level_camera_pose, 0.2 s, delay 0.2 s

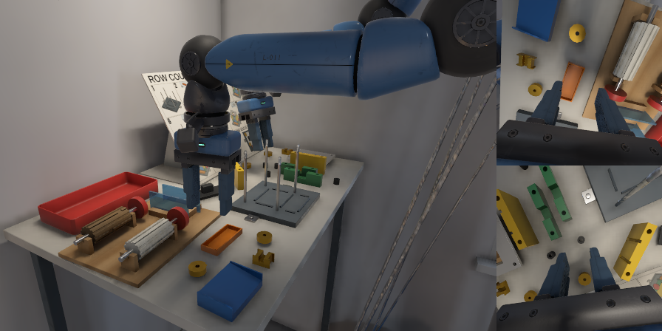R 43 242 835, 20 96 -17, -67 1 -75, 33. L -61 244 489, 0 100 0, -94 0 35, 50. Base. Camera 326, 1 34 94, 100 -2 0
R511560459520596483433501425033 L485561372500600500406500535050 B500500500

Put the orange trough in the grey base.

R513566455521596480431500427033 L489566373500600500413500550050
